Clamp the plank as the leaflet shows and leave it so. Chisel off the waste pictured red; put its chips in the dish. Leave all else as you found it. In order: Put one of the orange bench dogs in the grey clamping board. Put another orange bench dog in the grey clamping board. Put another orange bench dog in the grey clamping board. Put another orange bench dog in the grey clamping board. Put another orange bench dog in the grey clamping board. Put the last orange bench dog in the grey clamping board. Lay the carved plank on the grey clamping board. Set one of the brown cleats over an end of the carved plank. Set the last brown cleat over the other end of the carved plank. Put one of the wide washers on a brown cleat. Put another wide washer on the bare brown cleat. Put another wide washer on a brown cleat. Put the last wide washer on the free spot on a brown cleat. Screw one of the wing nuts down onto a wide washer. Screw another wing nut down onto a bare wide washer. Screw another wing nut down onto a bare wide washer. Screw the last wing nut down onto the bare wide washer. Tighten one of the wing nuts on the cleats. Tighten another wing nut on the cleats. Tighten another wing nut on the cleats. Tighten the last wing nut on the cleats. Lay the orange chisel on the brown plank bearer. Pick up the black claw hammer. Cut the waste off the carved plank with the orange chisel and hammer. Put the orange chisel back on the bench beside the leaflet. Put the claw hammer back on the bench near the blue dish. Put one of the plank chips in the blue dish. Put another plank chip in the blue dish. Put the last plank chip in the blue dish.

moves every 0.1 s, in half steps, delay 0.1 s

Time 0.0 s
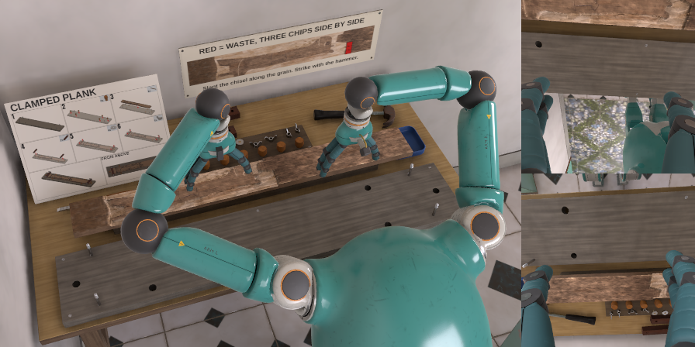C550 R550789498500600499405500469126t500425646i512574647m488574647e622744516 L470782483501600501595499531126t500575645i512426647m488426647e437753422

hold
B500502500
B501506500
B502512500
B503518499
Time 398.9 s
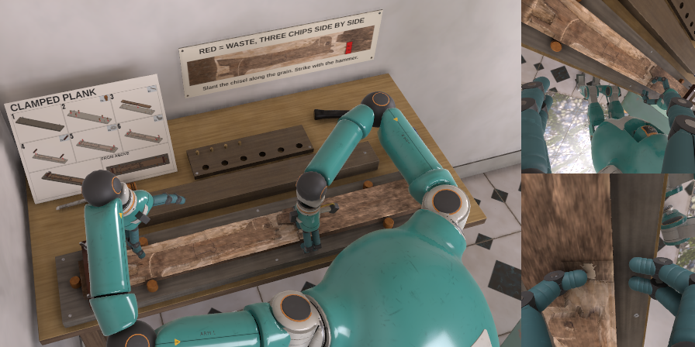C550 R525842476498600504530504405042t500470630i512529632m488529632e571777534 L438779445533590528563457565126t500575645i512426647m488425647e436764366

Rt500501499i500498498m500498498
Rt500502500i500497499m500498499
Rt500503499i500497499m500497499
Rt500504499i500496499
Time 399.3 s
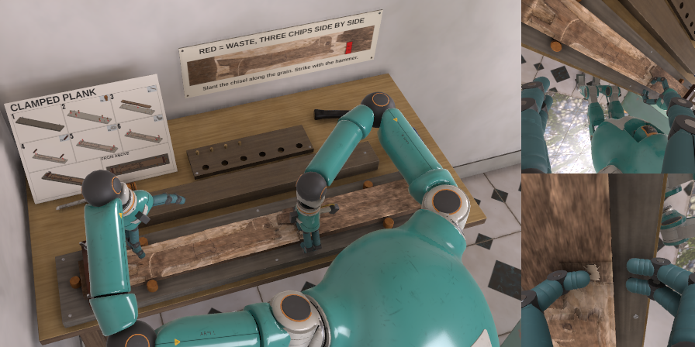C550 R525843476498600503530504405037t500472629i512526630m488526630e571777534 L438779445533590528563457565126t500575645i512426647m488425647e436764366

Rt500503500i500498500
Rt500503500i500497500m500497500
Rt500503500m500497500
Rt500503500i500497499m500497500
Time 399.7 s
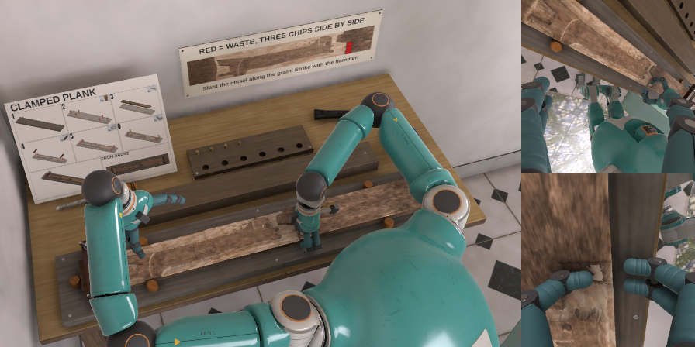C550 R525843476499600503530503405030t500476628i512523630m488523629e571777534 L438779445533590528563457565126t500575645i512426647m488425647e436764366

Ri500498500
Rt500503500i500497500m500498500
Rt500503500i500497500m500497500
Rt500503500
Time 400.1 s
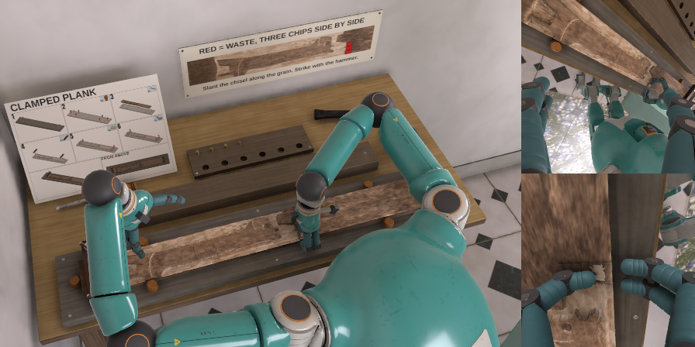C550 R525843476499600503530503405024t500479627i512520630m488520629e571777534 L438779445533590528563457565126t500575645i512426647m488425647e436764366

hold
R499500502t500503500i500498500m500498500
Ri500497500m500497500
Rt500503500
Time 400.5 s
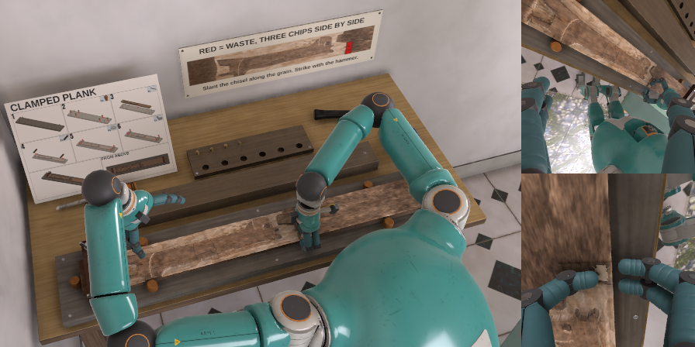C550 R525843476499600503530503405018t500482627i512518629m488517629e571777534 L438779445533590528563457565126t500575645i512426647m488425647e436764366

Rt500501501
R501500498t500502500i500498500m500498500
hold
Rt500503500i500497500m500498500
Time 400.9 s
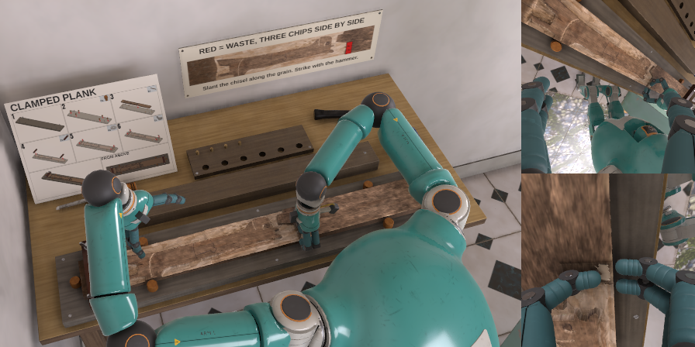C550 R525843476499600503530503405014t500484628i512515629m488515629e571777534 L438779445533590528563457565126t500575645i512426647m488425647e436764366

Rt500503500m500497500
Ri500497499
Rt500503499i500497499m500497499
Rt500501500i500499500m500499500
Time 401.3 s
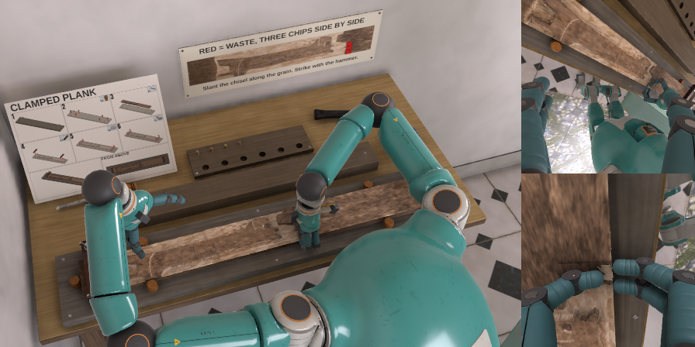C550 R525843476499600503530503405008t500487627i512512629m488512629e571777534 L438779445533590528563457565126t500575645i512426647m488425647e436764366

hold
Ri500499501m500499501
hold
Rt500501500m500499500
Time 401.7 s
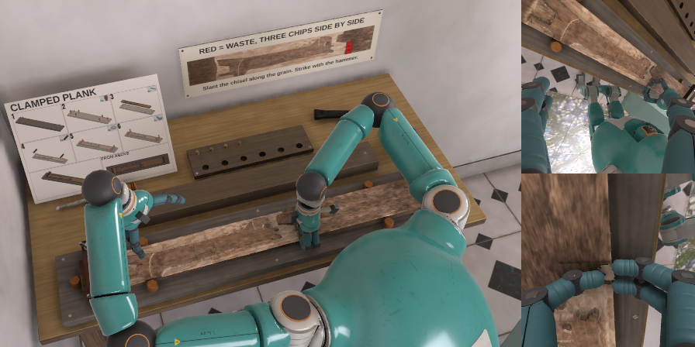C550 R525843476499600503530503405007t500487628i512512629m488511630e571777534 L438779445533590528563457565126t500575645i512426647m488425647e436764366

Rt500502500i500498500
R500500500m500499500
R500492500
R498484499m500499500
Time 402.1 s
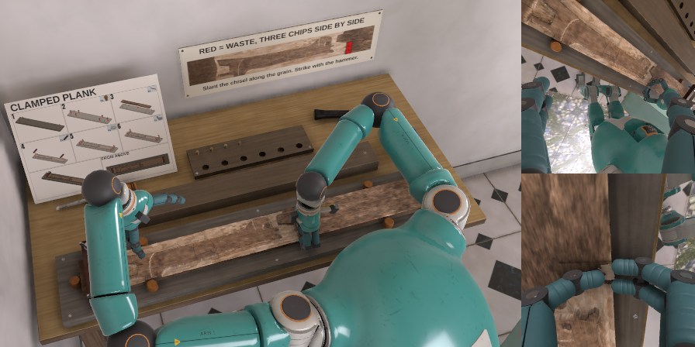C550 R525842476499600503530503405006t500488628i512511630m488510630e571777534 L438779445533590528563457565126t500575645i512426647m488425647e436764366

R494472501t500502500i500497499m500499500
R489464502
R480456501m500499500e496468492
R476456500t500502499m500498500
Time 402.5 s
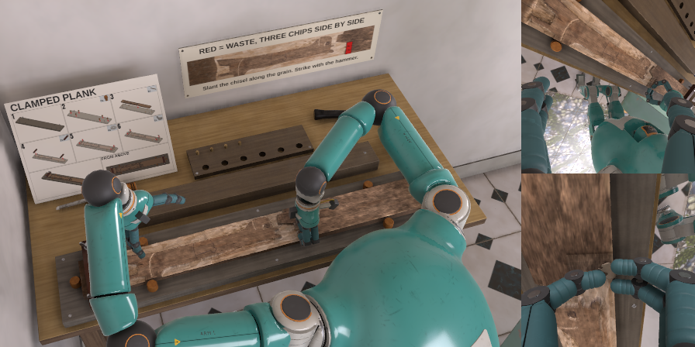C550 R523836476499600503530503405004t500489629i512511630m488509630e571772533 L438779445533590528563457565126t500575645i512426647m488425647e436765366

R483472500t500503499i500496499
R493490500t500504498m500498499
hold
hold
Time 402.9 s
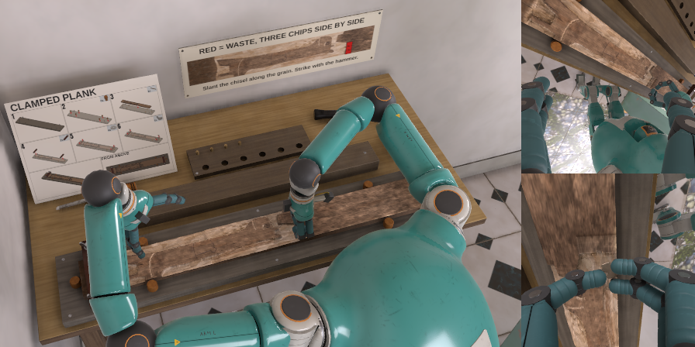C550 R520831476499600503530503405002t500490629i512511631m488507629e570770532 L438779445533590528563457565126t500575645i512426647m488425647e436765366

R515500520
R536500544
R554500566
R564498577
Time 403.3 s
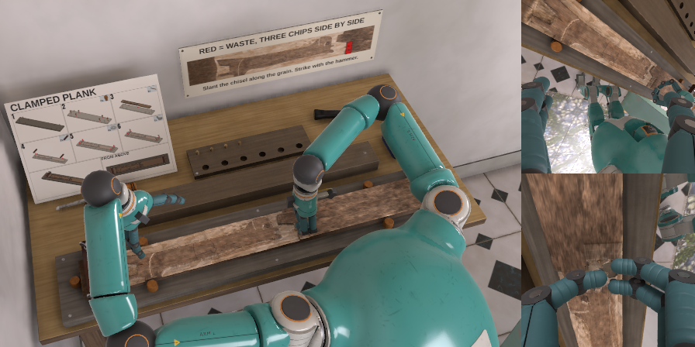C550 R525831483498600503530503405002t500490628i512511631m488507629e581771536 L438779445533590528563457565126t500575645i512426647m488425647e436765366

R571498584e624500524
R572498585e625500512
R571500584e623498501
R571500584
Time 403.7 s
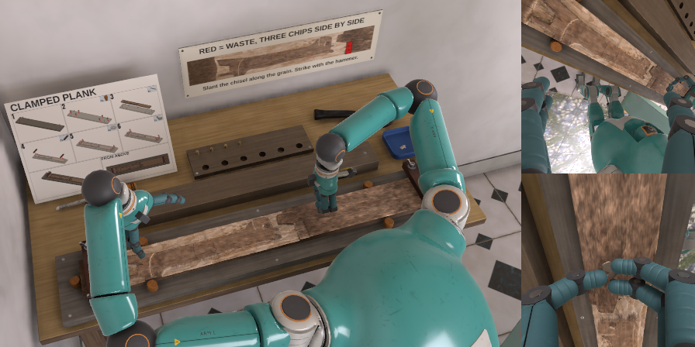C550 R540830501498600503530503405002t500490628i512511631m488507629e608771539 L438779445533590528563457565126t500575645i512426647m488425647e436765366

R572500585
R572498585
R571498584
R570498586
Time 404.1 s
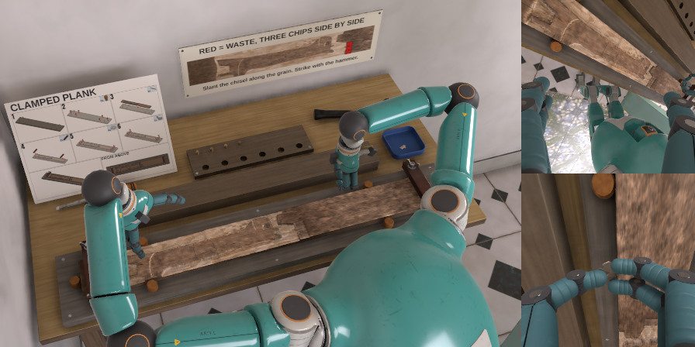C550 R556830520498600503530503405002t500490628i512511631m488507629e632771533 L438779445533590528563457565126t500575645i512426647m488425647e436765366

R571498584
R572498585
R572498585
R571500584500500500500
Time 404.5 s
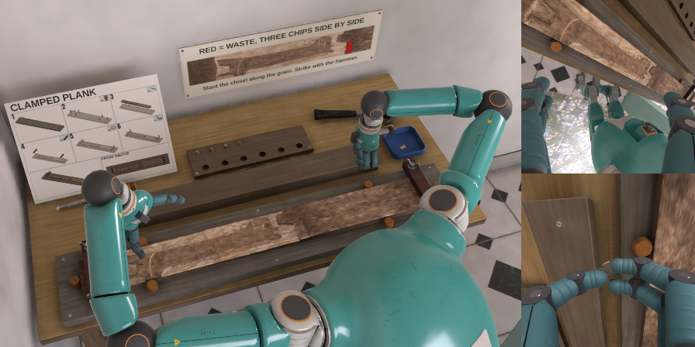C550 R571830538498600503530503405002t500490628i512511631m488507629e648769525 L438779445533590528563457565126t500575645i512426647m488425647e436765366

R571500584
R572500585
R571498584501500498500
R571498584
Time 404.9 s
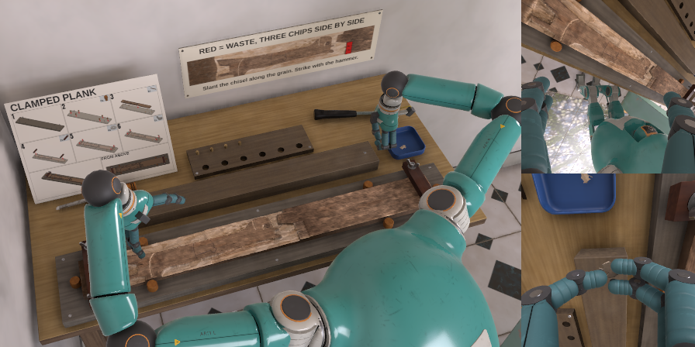C550 R586830557498600503530503405002t500490628i512511631m488507629e654768520 L438779445533590528563457565126t500575645i512426647m488425647e436765366

R571498584
R566500574t500504498i500494497m500498500
R541504518
R520510467
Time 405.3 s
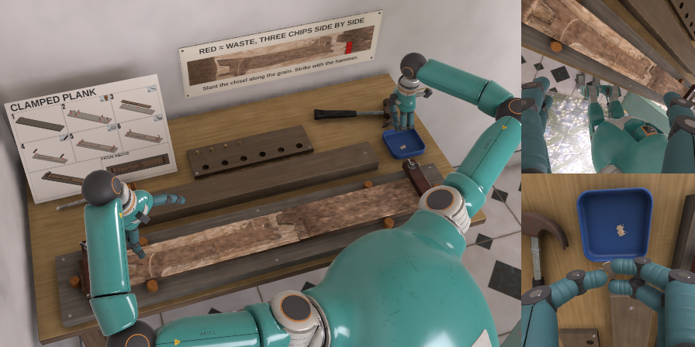C550 R600830573498600503529503404001t500491628i512511631m488506629e655768518 L438779445533590528563457565126t500575645i512426647m488425647e436765366

R519528465501498498500
R531546490
R535546512
R530530523
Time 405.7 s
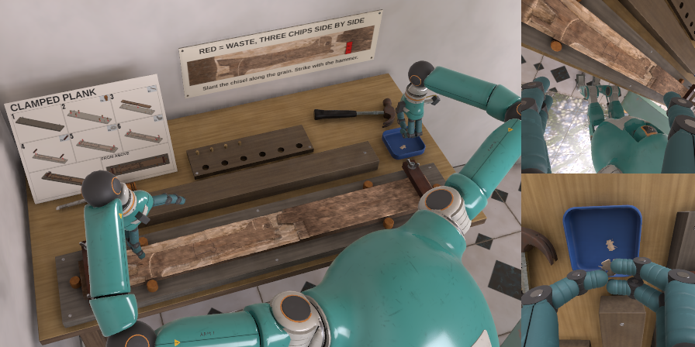C550 R606837568499600503530503405000t500491628i512511631m488505629e659767514 L438779445533590528563457565126t500575645i512426647m488425647e436765366

R516514516
R505504506
hold
hold
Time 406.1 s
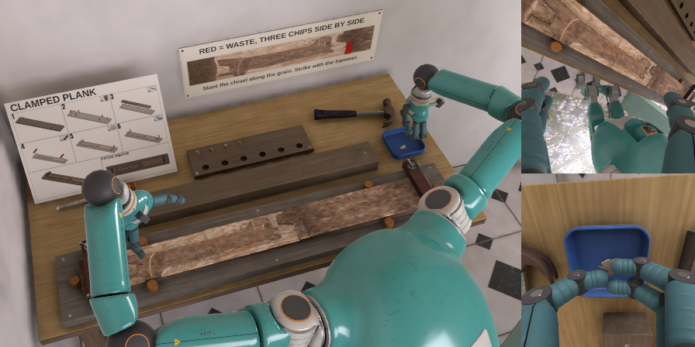C550 R609839571499600503530503405000t500491628i512511631m488505629e659767515 L438779445533590528563457565126t500575645i512426647m488425647e436765366

R500516500
R498530499
R498534499
R500528500i500494497
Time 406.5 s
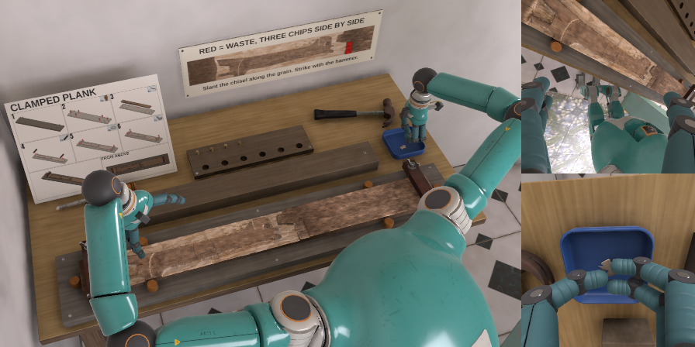C550 R609844571499600503530503405000t500491628i512511631m488505629e658768515 L438779445533590528563457565126t500575645i512426647m488425647e436765366

R500516500t500501499i500496498m500502500
Rt500497501i500500499m500506502
Rt500494501i500503499m500508502
Rt500494501i500504499
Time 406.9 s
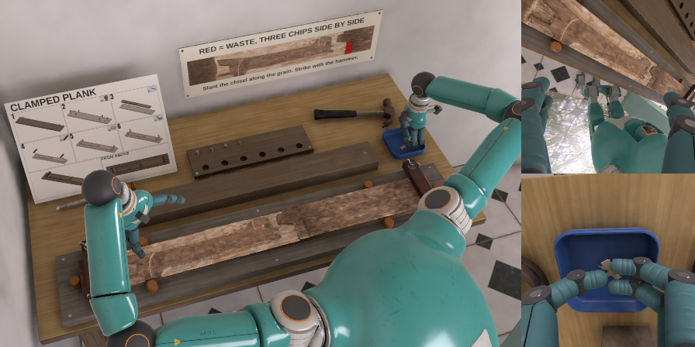C550 R609846571499600503530503405005t500489629i512511631m488510630e658768516 L438779445533590528563457565126t500575645i512426647m488425647e436765366

Ri500504500m500504501
Ri500503500m500502500
hold
Rt500497500i500504500m500504500
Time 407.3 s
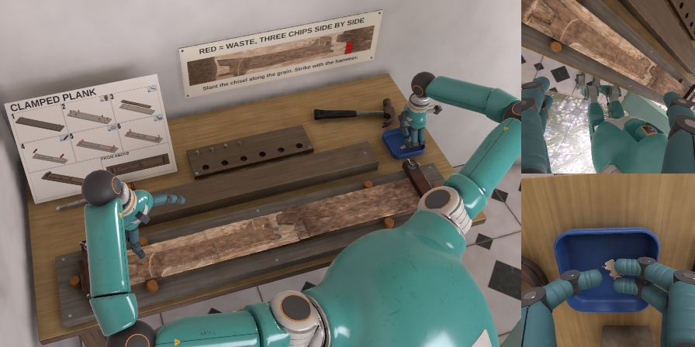C550 R609846571499600503530503405013t500485629i512515630m488514631e658768516 L438779445533590528563457565126t500575645i512426647m488425647e436765366

Ri500504500
hold
Rm500501500
Rt500497500i500504500m500503500
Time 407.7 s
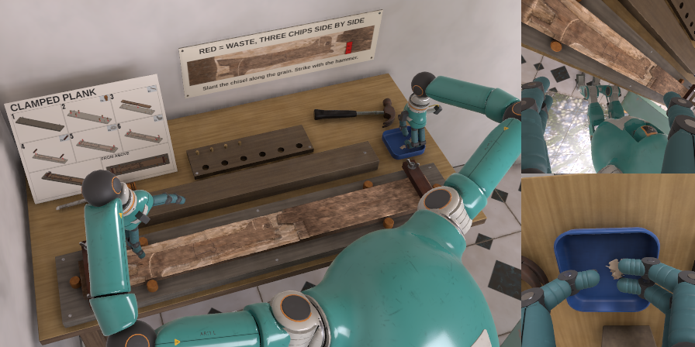C550 R609846571499600503530503405019t500482629i512519630m488517631e658768516 L438779445533590528563457565126t500575645i512426647m488425647e436765366

hold
R499500502
hold
Rt500497500i500503500m500503499
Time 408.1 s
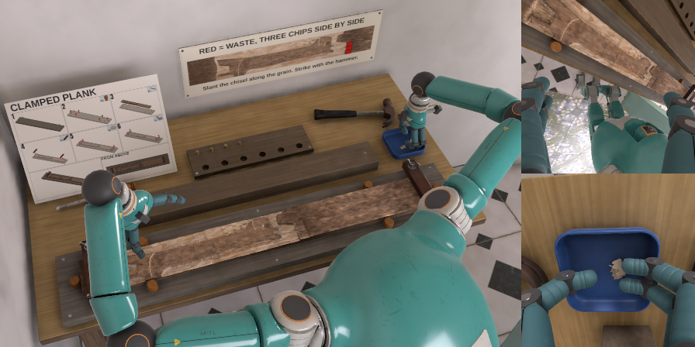C550 R609846571499600503530503405024t500480629i512522630m488519631e658768516 L438779445533590528563457565126t500575645i512426647m488425647e436765366

Ri500503500m500503499
Rm500503500
hold
Rt500496500i500503500m500503500
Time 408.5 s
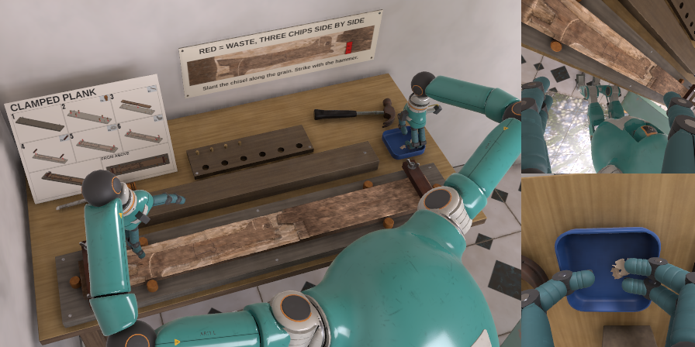C550 R609846571499600503530503405029t500477629i512525631m488522630e658768516 L438779445533590528563457565126t500575645i512426647m488425647e436765366

R500498500i500503500m500503500
hold
Rt500499501
Rt500497501i500503500m500503500
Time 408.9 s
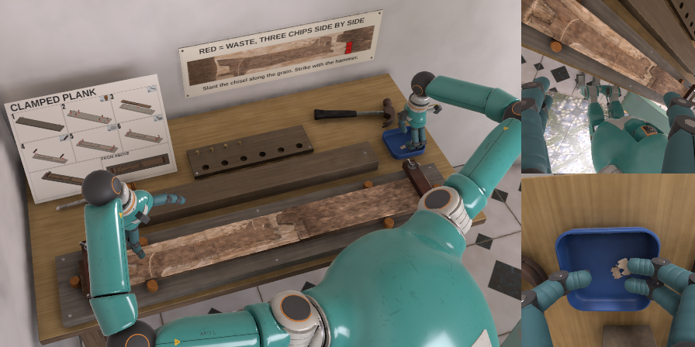C550 R609846571499600503530503405036t500474629i512527631m488525630e658768516 L438779445533590528563457565126t500575645i512426647m488425647e436765366

R500498500i500503500
Rt500496500i500504500m500504500
R499496502t500496500i500505500m500504500
R501496503t500496500m500504500
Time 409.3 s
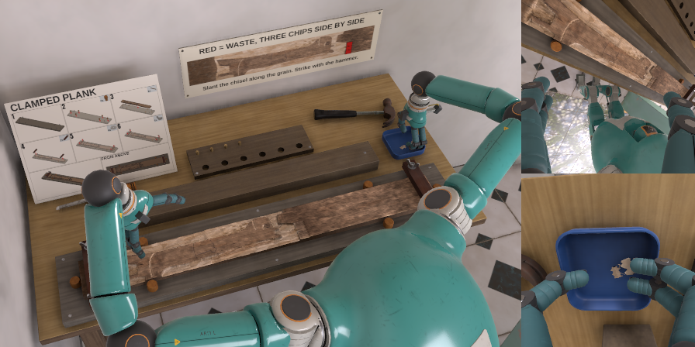C550 R609846571499600503530503405044t500470630i512531631m488529630e658768516 L438779445533590528563457565126t500575645i512426647m488425647e436765366

R500494500t500496502i500506502m500505502
R500494500t500497501
R500492500t500496505i500507507m500505506
R500492500
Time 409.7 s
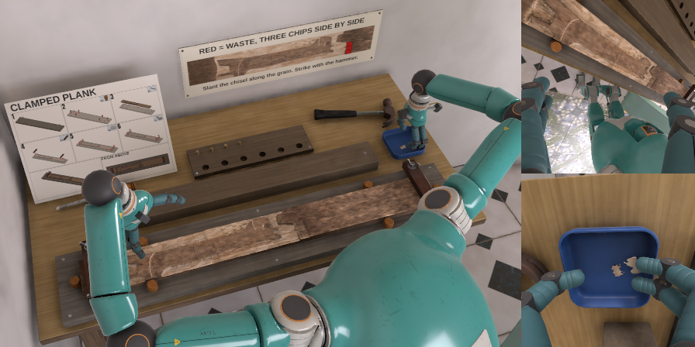C550 R609844572499600503530503405054t500465632i512538634m488534633e658768516 L438779445533590528563457565126t500575645i512426647m488425647e436765366

R497484498i500504505
R495474494i500500503
R493472493
R493476493t500499500i500497501
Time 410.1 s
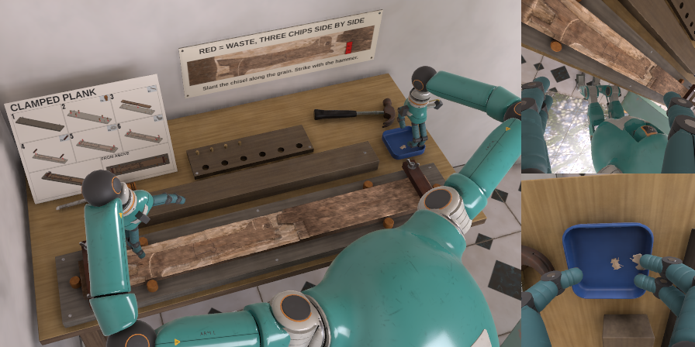C550 R608840571499600503530503405058t500464635i512541639m488536637e659767515 L438779445533590528563457565126t500575645i512426647m488425647e436765366

R496486495i500497499
Ri500496499
Ri500497498
Ri500497498
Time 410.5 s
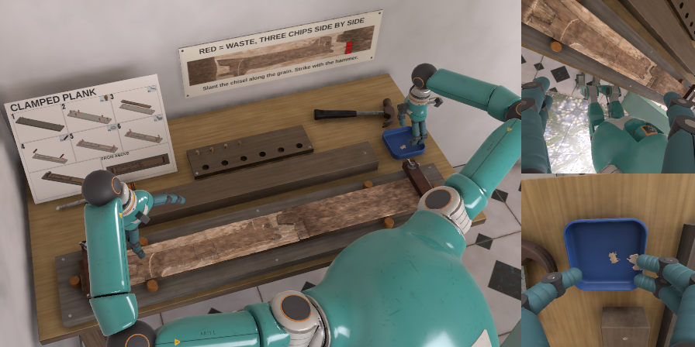C550 R607838570499600503530503405057t500463635i512537638m488536637e659767515 L438779445533590528563457565126t500575645i512426647m488425647e436765366

hold
hold
Ri500500499
hold
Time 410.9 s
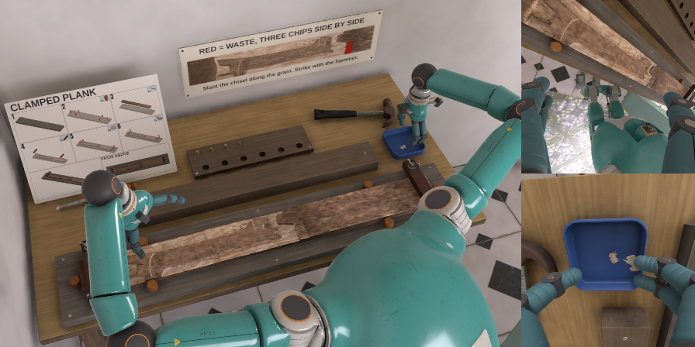C550 R607838570499600503530503405056t500462635i512535637m488536637e659767515 L438779445533590528563457565126t500575645i512426647m488425647e436765366

R499498504504500501500t500496507i500506508m500505507
R497496512512500503500t500495508i500507509
R495494521518500505500t500496506i500507508
R494494527524500507500i500504504m500501502
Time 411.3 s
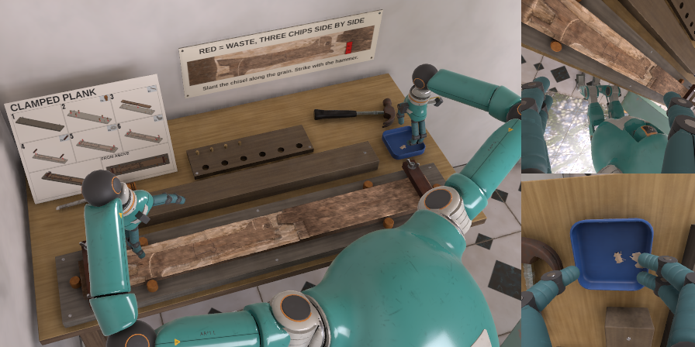C550 R607837573497599511530511405068t500458642i512543645m488542643e660766513 L438779445533590528563457565126t500575645i512426647m488425647e436765366

R494492530528500509500i500502502
R496492531529500510500i500500501
R496496527526500508500i500499500
R495504521520500506500i500498499
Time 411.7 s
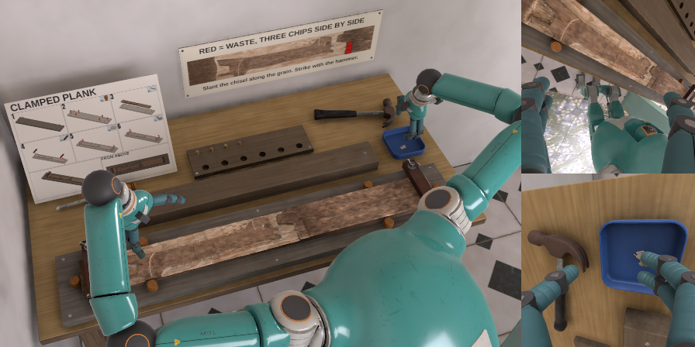C550 R605836580490595530529532410069t500457643i512545647m488542644e662764509 L438779445533590528563457565126t500575645i512426647m488425647e436765366

R495514514512500503500
R500522507t500499500i500498498
R501520503
Ri500499498
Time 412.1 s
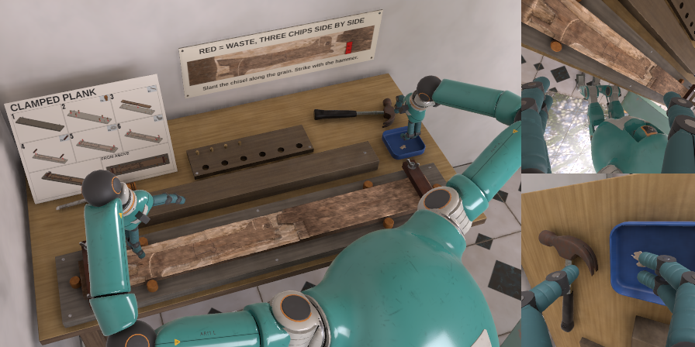C550 R605839582489593535528537412068t500457643i512542645m488542644e662764510 L438779445533590528563457565126t500575645i512426647m488425647e436765366

hold
hold
R500502500
Ri500501500
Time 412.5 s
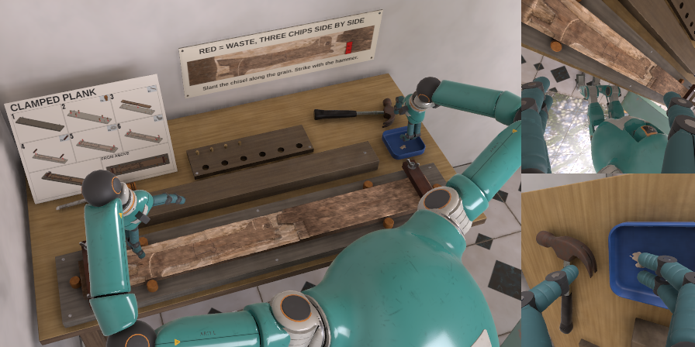C550 R605839582489593535528537412068t500457643i512541644m488542644e662764510 L438779445533590528563457565126t500575645i512426647m488425647e436765366

R500504500
R500504500
R500506500
R500506500
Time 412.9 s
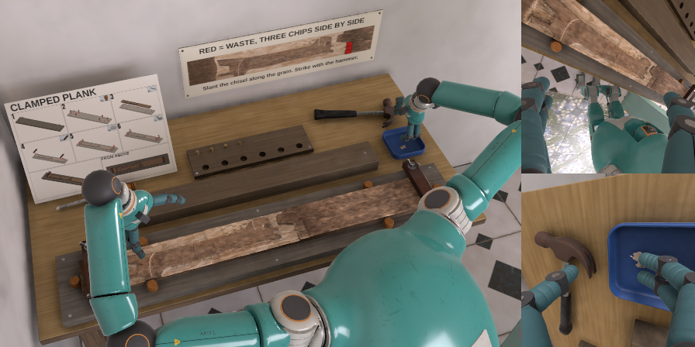C550 R605840582489593535528537412068t500457643i512542644m488542644e662764510 L438779445533590528563457565126t500575645i512426647m488425647e436765366

R500504500
R500504500
R500504500
R500506500
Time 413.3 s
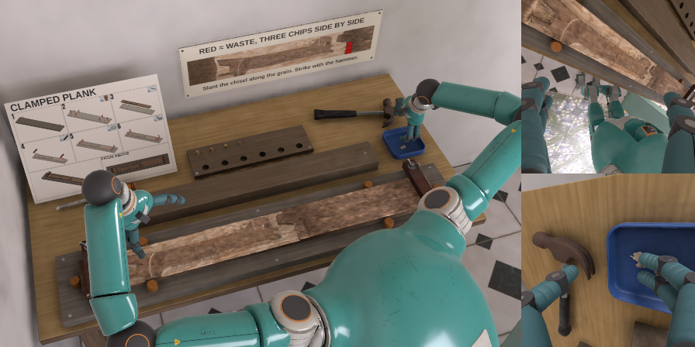C550 R605841582489593535528537412068t500457643i512542644m488542644e662764510 L438779445533590528563457565126t500575645i512426647m488425647e436765366

hold
R500504500
R500504500
R500506500i500501501
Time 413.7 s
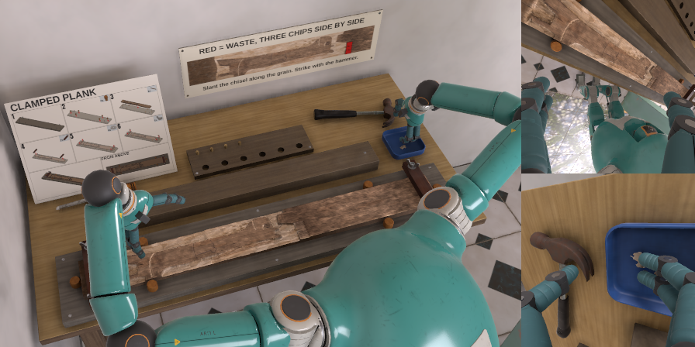C550 R605842582489593535528537412068t500457643i512542644m488542644e662765510 L438779445533590528563457565126t500575645i512426647m488425647e436765366

hold
R500504500
R500504500
R500506500i500499500
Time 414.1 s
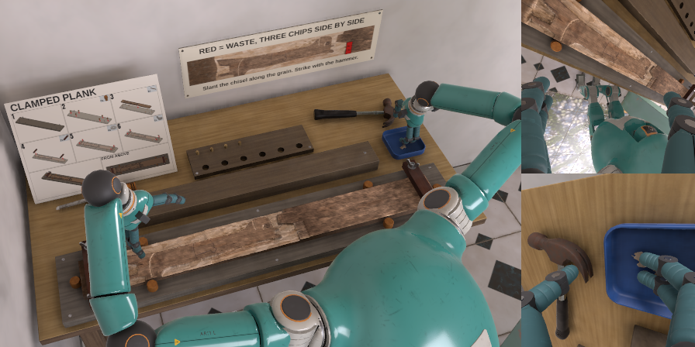C550 R605843582489593535528537412069t500457643i512543645m488542644e661765511 L438779445533590528563457565126t500575645i512426647m488425647e436765366

hold
R500504500
R500504500i500499499
hold
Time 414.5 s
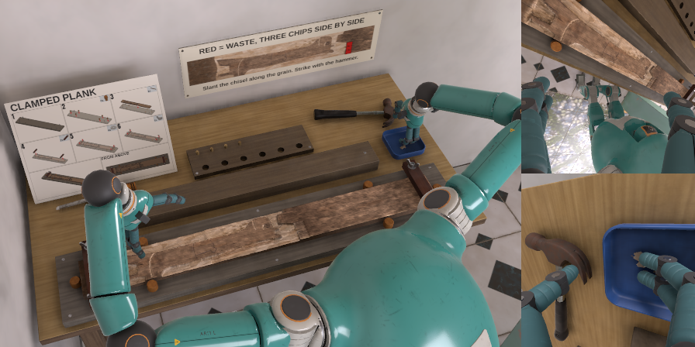C550 R605844582489593535528537412068t500457643i512542644m488542644e661765511 L438779445533590528563457565126t500575645i512426647m488425647e436765366

hold
hold
R501498496
R502496494
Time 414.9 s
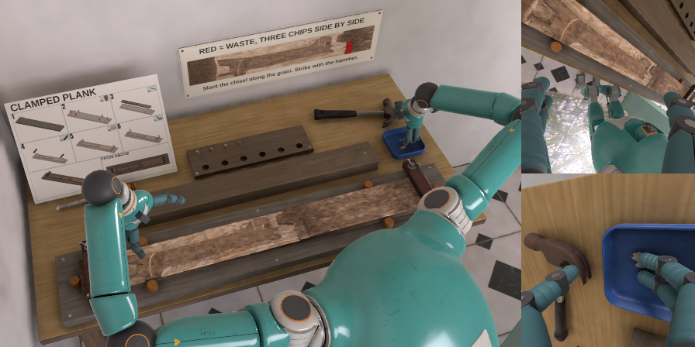C550 R605844581489593535528537412068t500457643i512542644m488542644e661765511 L438779445533590528563457565126t500575645i512426647m488425647e436765366

R503488492
R502478494
R501472496
R501474498
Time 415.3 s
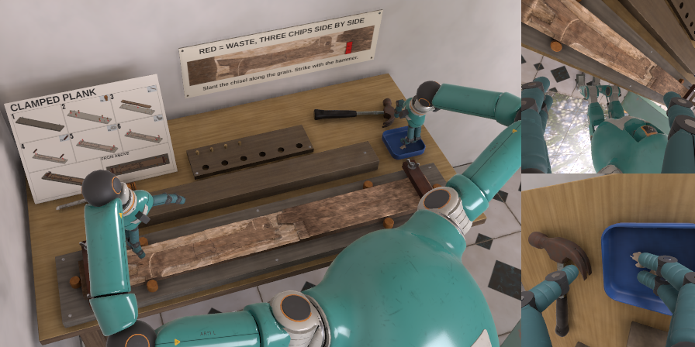C550 R605840580489593535528537412068t500457643i512542644m488542644e662763509 L438779445533590528563457565126t500575645i512426647m488425647e436765366

R500484500
hold
Ri500501501
hold
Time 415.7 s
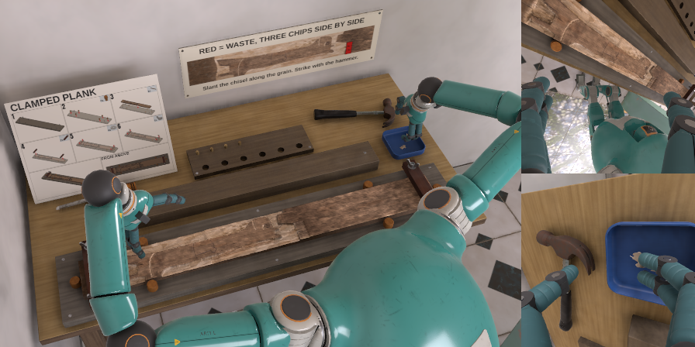C550 R605838580489593535528537412068t500457643i512542644m488542644e663763508 L438779445533590528563457565126t500575645i512426647m488425647e436765366

hold
Rt500495502i500504502m500505502
Rt500485505i500510503m500515504
Rt500476504i500522503m500520504
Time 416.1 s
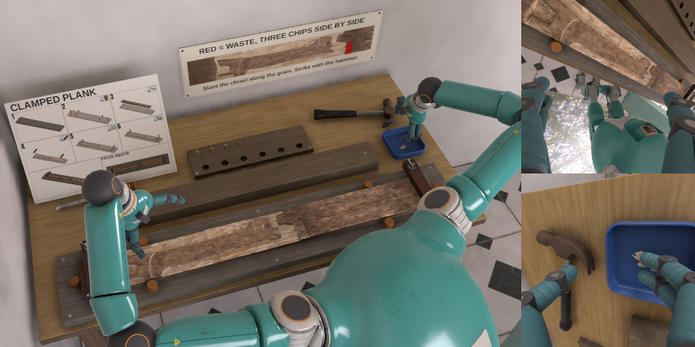C550 R605838580489593535528537412080t500451645i512547646m488548646e663763508 L438779445533590528563457565126t500575645i512426647m488425647e436765366

Rt500475501i500522502m500526501
Rm500518499
Rt500491498i500511498
Ri500508498m500503499
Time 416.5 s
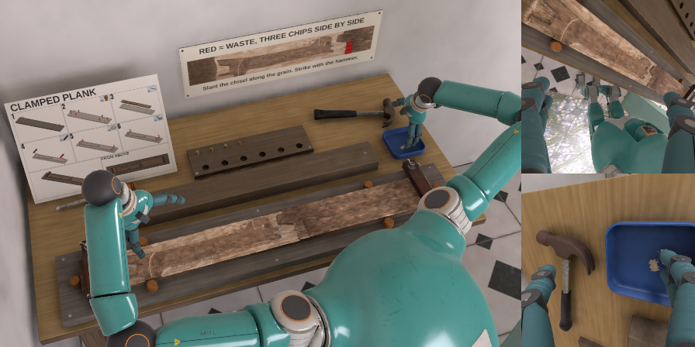C550 R605838580489593535528537412126t500426646i512570648m488573647e663763508 L438779445533590528563457565126t500575645i512426647m488425647e436765366

Ri500507498
Ri500505499
Ri500503499
Ri500501500
